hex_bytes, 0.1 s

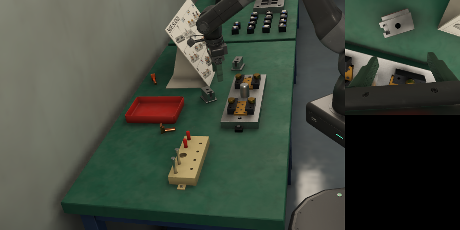R 65 728 1510, 1 100 0, -12 0 99, 83. Base. Camera 830, -8 51 86, 99 15 0

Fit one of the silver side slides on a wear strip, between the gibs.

8A77F985A8068037443DB800800800
